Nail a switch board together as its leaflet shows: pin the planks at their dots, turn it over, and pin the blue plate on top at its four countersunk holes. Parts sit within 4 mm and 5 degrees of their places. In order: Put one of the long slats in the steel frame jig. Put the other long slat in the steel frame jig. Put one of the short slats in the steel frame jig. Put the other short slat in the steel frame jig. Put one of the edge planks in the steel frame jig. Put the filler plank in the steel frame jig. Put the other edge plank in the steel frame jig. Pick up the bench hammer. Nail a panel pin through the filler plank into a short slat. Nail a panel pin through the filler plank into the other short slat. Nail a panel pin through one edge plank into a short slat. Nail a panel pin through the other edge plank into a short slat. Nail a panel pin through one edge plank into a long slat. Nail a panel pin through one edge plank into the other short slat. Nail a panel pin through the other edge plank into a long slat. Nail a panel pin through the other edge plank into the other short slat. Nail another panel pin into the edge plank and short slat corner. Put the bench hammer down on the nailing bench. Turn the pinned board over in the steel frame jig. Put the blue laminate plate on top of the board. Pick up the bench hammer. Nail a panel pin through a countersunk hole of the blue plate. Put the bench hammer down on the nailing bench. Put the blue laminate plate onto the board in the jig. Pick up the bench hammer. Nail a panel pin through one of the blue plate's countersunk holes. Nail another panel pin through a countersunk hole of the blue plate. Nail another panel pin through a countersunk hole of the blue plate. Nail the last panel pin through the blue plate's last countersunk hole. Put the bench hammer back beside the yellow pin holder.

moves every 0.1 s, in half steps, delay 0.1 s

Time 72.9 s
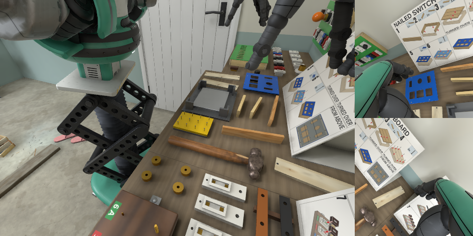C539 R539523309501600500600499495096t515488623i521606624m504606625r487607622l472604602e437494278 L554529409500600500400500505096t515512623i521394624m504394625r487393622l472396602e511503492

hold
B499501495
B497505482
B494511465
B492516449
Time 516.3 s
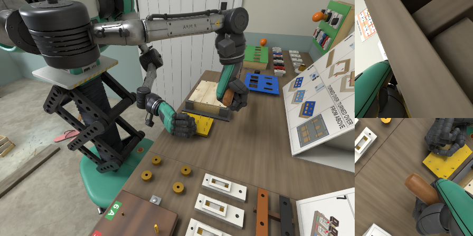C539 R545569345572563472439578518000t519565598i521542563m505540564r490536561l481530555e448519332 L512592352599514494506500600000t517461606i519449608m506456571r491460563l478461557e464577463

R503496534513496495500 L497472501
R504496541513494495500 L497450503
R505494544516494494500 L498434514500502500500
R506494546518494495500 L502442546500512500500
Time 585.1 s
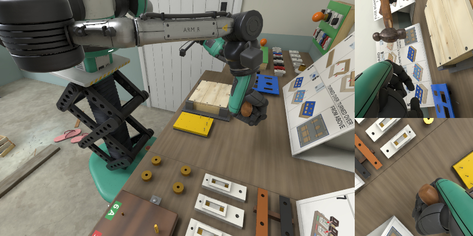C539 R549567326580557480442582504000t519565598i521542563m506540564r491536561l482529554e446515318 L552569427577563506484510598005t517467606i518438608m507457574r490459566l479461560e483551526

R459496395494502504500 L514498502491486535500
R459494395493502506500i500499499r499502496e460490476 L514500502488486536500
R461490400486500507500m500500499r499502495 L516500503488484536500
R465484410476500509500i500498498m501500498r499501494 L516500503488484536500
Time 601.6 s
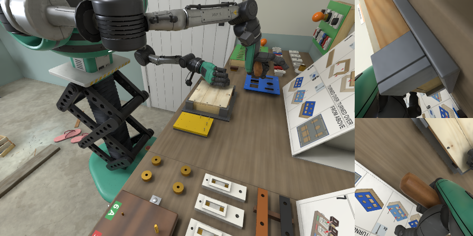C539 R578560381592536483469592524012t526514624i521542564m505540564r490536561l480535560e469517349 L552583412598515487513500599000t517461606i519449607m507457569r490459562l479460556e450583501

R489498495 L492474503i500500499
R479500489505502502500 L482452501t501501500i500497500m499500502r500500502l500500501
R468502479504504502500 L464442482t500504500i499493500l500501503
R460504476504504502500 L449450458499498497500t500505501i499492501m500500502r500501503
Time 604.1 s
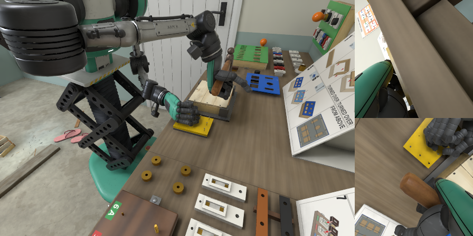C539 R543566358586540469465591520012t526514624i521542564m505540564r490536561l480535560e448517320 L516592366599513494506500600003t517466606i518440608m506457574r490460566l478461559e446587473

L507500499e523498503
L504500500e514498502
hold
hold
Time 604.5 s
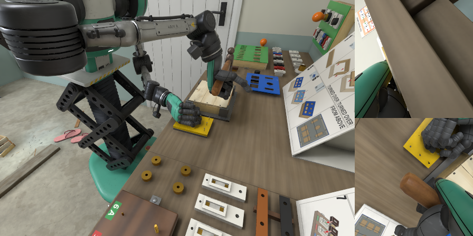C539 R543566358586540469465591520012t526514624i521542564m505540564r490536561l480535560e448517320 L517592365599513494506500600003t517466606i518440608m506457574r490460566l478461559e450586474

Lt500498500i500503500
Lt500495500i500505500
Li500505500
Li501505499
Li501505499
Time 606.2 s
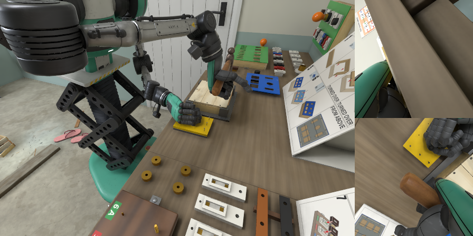C539 R544566359586540469465591520012t526514624i521542564m505540564r490536561l480535560e449517320 L517592365599513494506500600000t518460606i519449608m506457571r490459563l479460557e450586474

R536494522514496497500 L497472501e520498504
R544492528514494497500 L499450506e534496508
R548492530514494497500 L506430516e534496513
R549492532514494497500 L528440545500502500500
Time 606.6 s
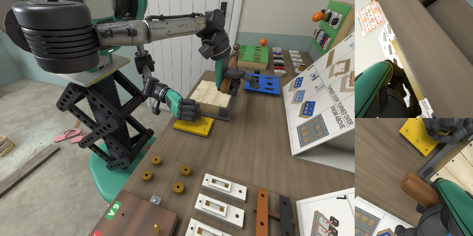C539 R551566363587541474465591524012t526514624i521542564m505540564r490536561l480535560e453518325 L517586366599513494506500600000t518460606i519449608m506457571r490459563l479460557e454586474

R549492532517496496500 L551466573e525494563
R549492532517494496500 L566486590500504500500i501502498m500499499r500500499l500500499e525488583
R548492530515494496500 L568494593e529480589
R546492529514494497500 L568496593500504500500
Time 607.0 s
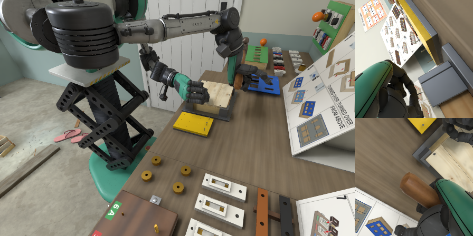C539 R562565369589541479466589528012t526514624i521542564m505540564r490536561l480535560e459519332 L526578378599514492508500600000t518460606i519449608m506457571r490459563l479460557e460584486

R544492528514494497500 L568498593
R543494527514494497500 L568498593500504500500
R538494523514496497500 L567498592
R531492520514498497500 L561498586500502500500
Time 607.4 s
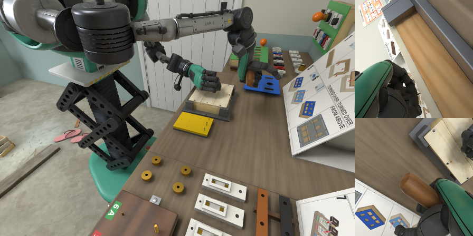C539 R571564375590540485466588532012t526514624i521542564m505540564r490536561l480535560e464520340 L540578397598514490511500599000t518460606i520449608m506456570r490459562l479460556e467578504

R525494518512498499500 L551504573499502502500
R519494512510496498500 L533514545
R513496510 L515524522
R507496505 L502520505
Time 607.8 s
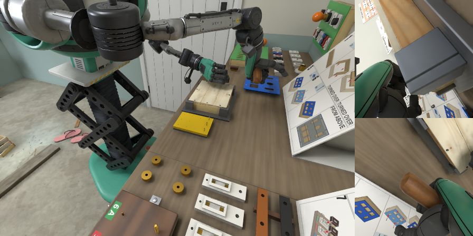C539 R578564379591540489466587536012t526514624i521542564m505540564r490536561l480535560e467521346 L551579411598515488513500599000t518460606i520449608m506456570r490459562l479460556e470570516

hold
hold
hold
L500502500495500502500
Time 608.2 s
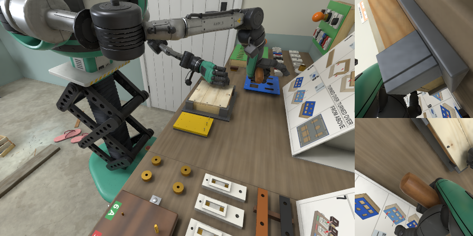C539 R579564379591539490467587536012t526514624i521542564m505540564r490536561l480535560e468521347 L551582412598515488512500599000t518460606i520449608m506456570r490459562l479460556e468571516

L501504498490500502500
L500504500492500503500m500500499
L498502499
L498502499
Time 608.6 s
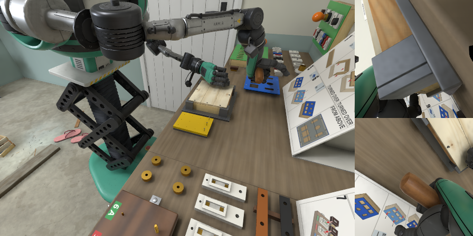C539 R579564379591539490467587536012t526514624i521542564m505540564r490536560l480535560e468521347 L552583412598516487512505599000t518460606i520449608m506456570r490459562l479460556e466572515

L498506499
L499506502
L499508502
L500508500
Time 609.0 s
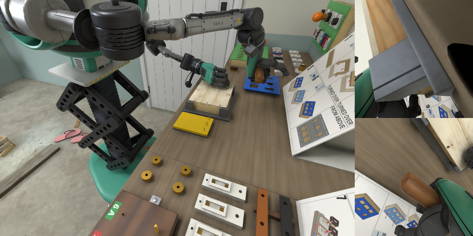C539 R579563379591539490467587536012t526514624i521542564m505540564r490536561l480535560e468521347 L552584412598516487512505599000t517460606i520449608m506456569r490459562l479460556e465573514

L498510499
L498510499
L498510499
hold
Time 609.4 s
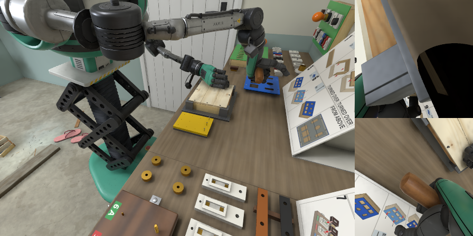C539 R579563379591539490467587536012t526514624i521542564m505540564r490536560l480535560e468521347 L552585412598516487512505599000t517460606i520449608m506456569r490459562l479460556e464574514

hold
hold
hold
R472490484498498504500
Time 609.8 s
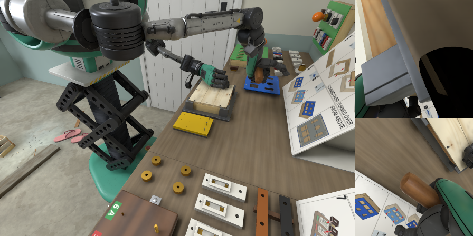C539 R578563379591539490467587536012t526514624i521542564m505540564r490536561l480535560e468521347 L552585412598517487512505599000t517460606i520449608m506456569r490459562l479460556e465573514

R445484467489498506500e472480440
R423478451482496507500e463472425
R418476449481496509500e456472426
R425478452483496508500e459478439 L500506500
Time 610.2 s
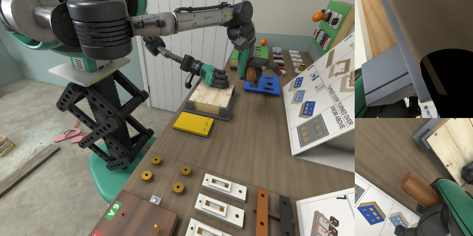C539 R567561373591540487463590524012t526514624i521542564m505540564r490536560l480535560e463517338 L552585412598517487512505599000t517460606i520449608m506456569r490459562l479460556e465573514

R440484463488498508500
R468488479496500505500
R487514490
R495604491
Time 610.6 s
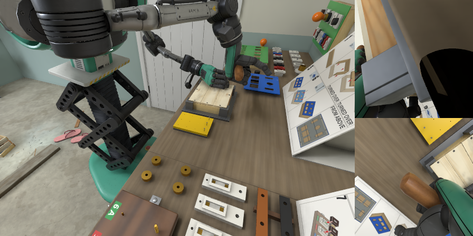C539 R557558366590541484461591514012t526514624i521543564m505540564r490536560l480535560e457514329 L552585412598517487512505599000t517460606i520449608m506456569r490459562l479460556e465573514

R490670487
R495554496e495522496
R507376510i500499499r500502498e502444495
R507354514t498500500r501503497
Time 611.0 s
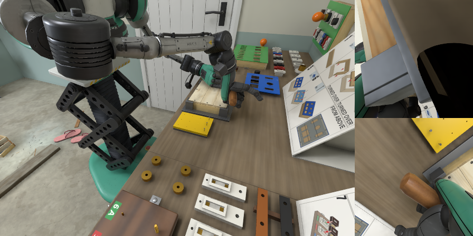C539 R557573365589542483460591514012t525514624i521543564m505540564r490536561l480535560e456523328 L552585411598517487512505599000t517460606i520449608m506456569r490459562l479460556e465573514

R505444513i500498499m500500499
R536510522515502500500
R574512541528504495500t500501500i500499499r500502495
R585510555534504493500i500501499r499502494
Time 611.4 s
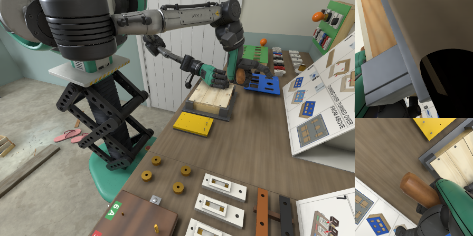C539 R562561369590542485461590519012t524513624i521541564m505540564r491537561l481535560e458515330 L552585412598517487512505599000t517460606i520449608m506456569r490459562l479460556e465573514

R578508551531504494500
R560504542527502494500
R544502528521502496500
R523500517
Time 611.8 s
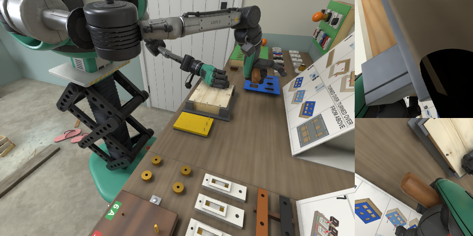C539 R576564378591541489465587534012t524514624i521541563m505540564r491537561l481535560e466520344 L552585412598517487512505599000t517460606i520449608m506456569r490459562l479460556e465573514

R508496506510500498500
hold
hold
hold
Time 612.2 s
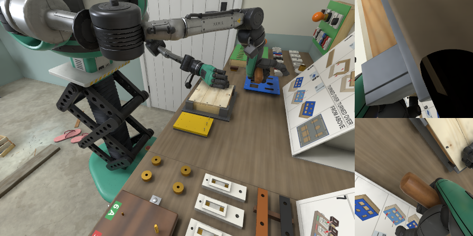C539 R578564379591540490466587537012t524514624i521541563m505540564r491537561l481535560e468521347 L552585412598517487512505599000t517460606i520449608m506456569r490459562l479460556e465573514

hold
hold
R500498500
hold
hold
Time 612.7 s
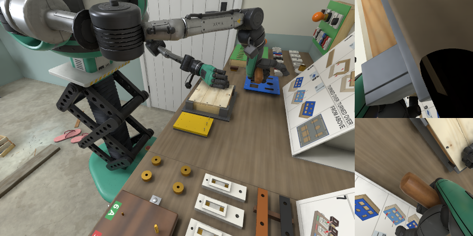C539 R578564379591540490466587537012t524514624i521541563m505540564r491537561l481535560e468521347 L552585412598517487512505599000t517460606i520449608m506456569r490459562l479460556e465573514

R475492487497498503500
R449486471489496506500e477480448
R427480457482494507500
R420476454479494508500
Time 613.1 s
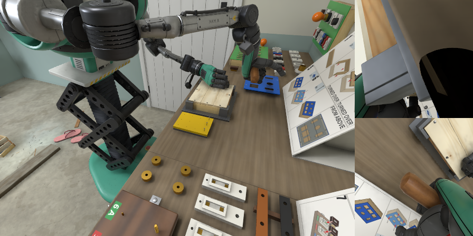C539 R572562376591541488464589529012t524514624i521541563m505540564r491537561l481535560e465519342 L552585412598517487512505599000t517460606i520449608m506456569r490459562l479460556e465573514

R427480457482494507500
R445482467486496507500
R469488482
R487512490
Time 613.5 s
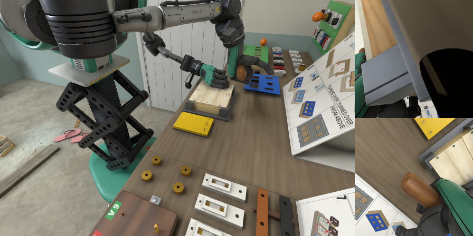C539 R559559368590542486460591514012t524514624i521541563m505540564r491537561l480535560e458515331 L552585412598517487512505599000t517460606i520449608m506456569r490459562l479460556e465573514

R492606483
R489672475e486572492
R495556491
R508374517i500501500r499502496
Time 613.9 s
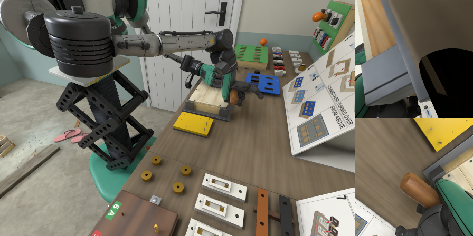C539 R557580365589543485459590514012t524514624i521541563m505540564r491537561l481535560e456522329 L552586412598517487512505599000t517460606i520449608m506456569r490459562l479460556e465573514

R508352521t498500500i500502500
R506444516r498502495
R537512520515502500500t498501500m500501500
R573514538528504495500r498502494
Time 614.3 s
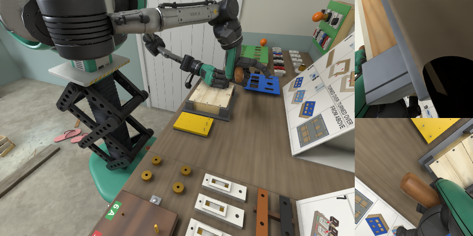C539 R558561368589543485459590514013t522513624i521543564m505540564r490537561l480535560e457515330 L552585412598516487512505599000t517460606i520449608m506456569r490459562l479460556e465573514

R587508551534504493500t500501500i501500499
R579508550531504494500
R559504539527502494500
R543502527521502496500
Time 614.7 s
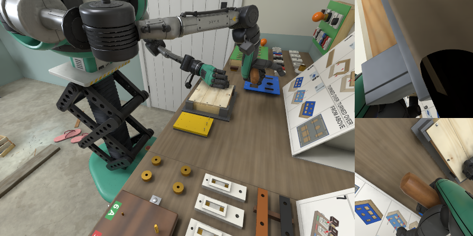C539 R575564377591541490464588531013t522513624i521543564m505541564r490536561l480535560e465520342 L552585412598517487512505599000t517460606i520449608m506456569r490459562l479460556e465573514

R522498514
R508498506510500498500
hold
hold
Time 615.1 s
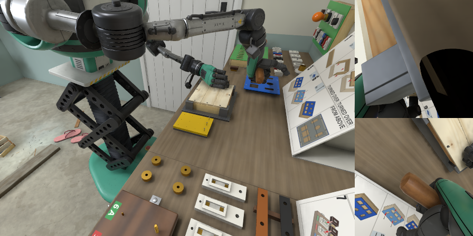C539 R579564380591540491466587536013t522514624i521543564m505541564r490536561l480535560e468521348 L552585412598517487512505599000t517460606i520449608m506456569r490459562l479460556e465573514

hold
R472490484498498504500e487486466
R444480464488498508500
R420472448483496510500 L498506499
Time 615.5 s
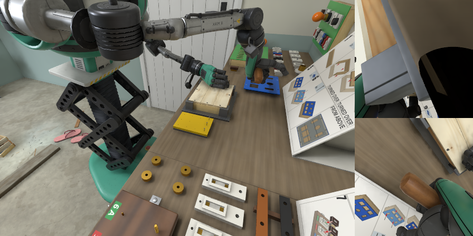C539 R576563378591540491465588533013t522514624i521543564m505541564r490536561l480535560e467521346 L552585412598517487513505599000t517460606i520449608m506456569r490459562l479460556e465573514

R415472445481496509500
R422474449483496510500
R440478458487498510500
R465486476495500507500
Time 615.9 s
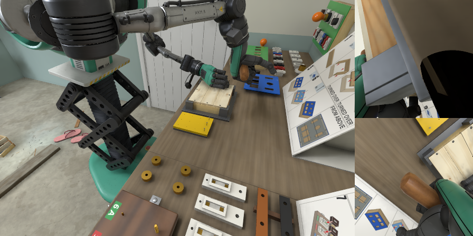C539 R560558368589543487459590518013t522513624i521543564m505541564r490536561l480535560e459515331 L552585412598517487512505599000t517460606i520449608m506456569r490459562l479460556e465573514

R487514490
R494614493e495546496
R492686492e493576501
R495560498e495524496
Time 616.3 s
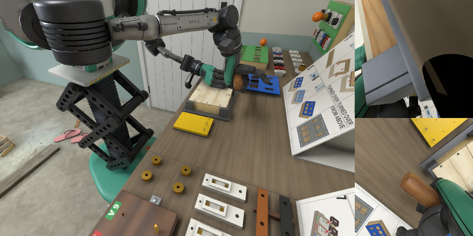C539 R557571365588544485458589515013t522514624i521543564m505541564r490536561l480535560e456517328 L551585412598516487512505599000t517460606i520449608m506456569r490459562l479460556e465573514

R506366507e502444496
R506348507i499499499m500499499r501502497
R505448509506500501500i498498499r501503496
R536522522515502500500i497498499m500498498
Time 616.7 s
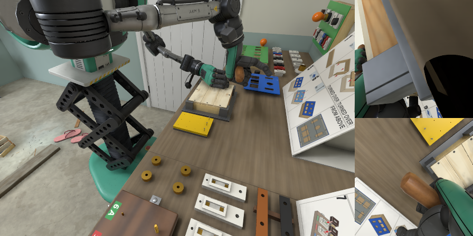C539 R557559366589544485458589515012t522514624i521542564m505540564r490536561l480535560e456514328 L551585412598516487512505599000t517460606i520449608m506456569r490459562l479460556e465573514

R575518544527504494500m500499498
R590512559533504495500i499500499r499502495
R582510558531504494500i501501499m500501499r499502494
R564506543527502494500 L500506500
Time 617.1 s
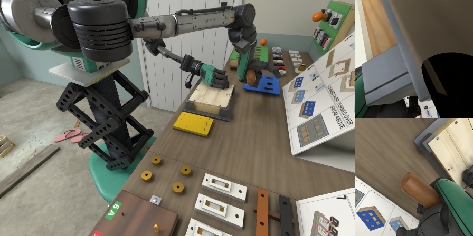C539 R571564374589543489461588528011t522513624i519541563m505539563r491537561l481535560e463518338 L551585412598517487513505599000t517460606i520449608m506456569r490459562l479460556e465573514

R544504530521502496500
R524500515514500497500
hold
hold
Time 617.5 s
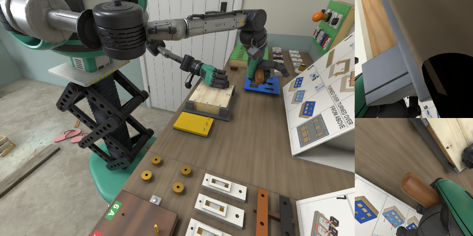C539 R579565380590542492464586537011t522514624i520541563m505539563r491536561l480535560e468521349 L552585412598517487512505599000t517460606i520449608m506456569r490459562l479460556e465573514

hold
hold
R475492487497498501500
R447484470489498504500
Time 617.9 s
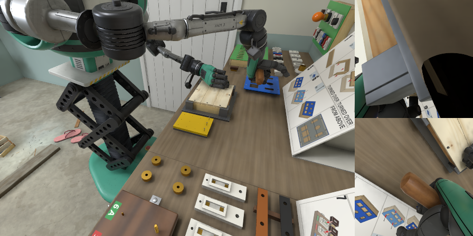C539 R579565380591542492464586537011t522514624i520541563m505539563r491536561l480535560e468521349 L552585412598517487512505599000t517460606i520449608m506456569r490459562l479460556e465573514

R424478458482496505500e463474420
R420476454482494507500
R426480459482494507500
R443484466486496507500
